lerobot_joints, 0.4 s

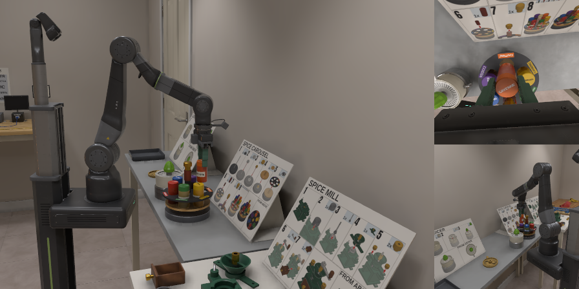R joints 3 21 94 0 65 -21, 468 -88 209, 0 0 -100, 30 -95 0, 40. Torso joints 491. Camera 474 -1651 641, 3 97 -22, 100 -3 2
{"j1.pos": 3.3, "j2.pos": 20.8, "j3.pos": 94.2, "j4.pos": 0.2, "j5.pos": 64.7, "j6.pos": -21.0, "grip.pos": 36, "t1.pos": 491.2}

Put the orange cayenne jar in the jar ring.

{"j1.pos": 3.3, "j2.pos": 24.6, "j3.pos": 97.6, "j4.pos": 0.2, "j5.pos": 57.6, "j6.pos": -21.0, "grip.pos": 27, "t1.pos": 491.3}
